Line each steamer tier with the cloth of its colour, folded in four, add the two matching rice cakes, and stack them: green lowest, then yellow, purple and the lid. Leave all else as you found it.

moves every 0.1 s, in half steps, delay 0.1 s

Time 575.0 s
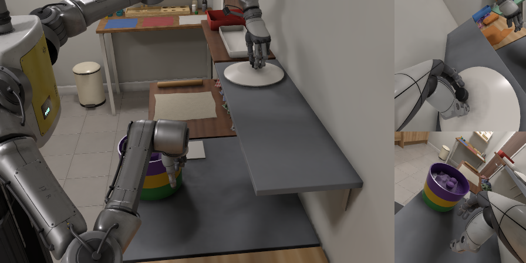C532 R481676468500600500498500600059t512513634i526588635m507589635r489543571e451645365 L550632573500600500465500594042t514478634i525419635m507420636r489457571e458570596

hold
hold
hold
L496498501
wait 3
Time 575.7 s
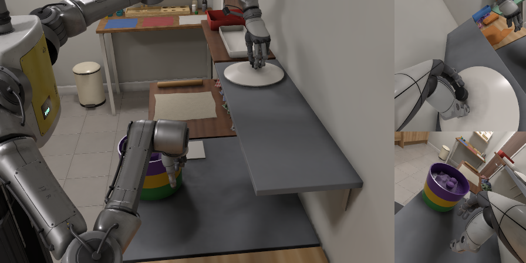C532 R481676468500600500498500600059t512513634i526588635m507589635r489543571e451645365 L550632574500600500465500594043t514479634i525419635m507420635r489457571e458570596

Lt501497500i500503500m500503500
Lt501495500i500505500m500504500
Li500505500m500504500
Lt501496500i500505500m500504500
Lt500497500i500505500m500504500
Lt500497500i500505500m500504500
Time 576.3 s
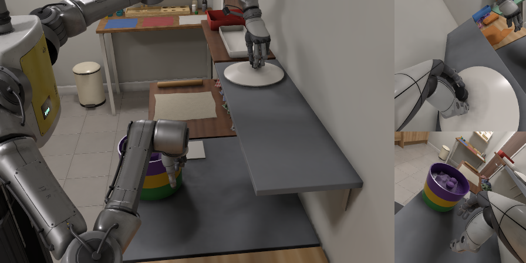C532 R481676468500600500498500600059t512513634i526588635m507589635r489543571e451645365 L550632574500600500465500594034t514474634i525425635m507424635r489457571e458570596

Lt500497500i500505500m500504500
Lt500497500i500499500m500504500
Lt500501500i500499500m500504500
Lt500497500i500503500m500501500
Lt501489497i499508498m500504498r500500498
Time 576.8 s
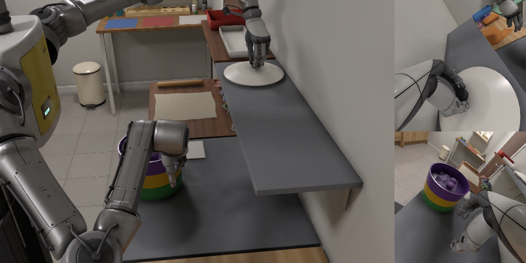C532 R481676468500600500498500600059t512513634i526588635m507589635r489543571e451645365 L550632574500600500465500594028t515472634i526427636m507429635r489457571e458570596

Lt501487497i499508498r500500497
Lt501489497i499506498r500500497
Lt501488497i499507498m500504498r500500497
Lt501486497i499508498m499506498r500500497
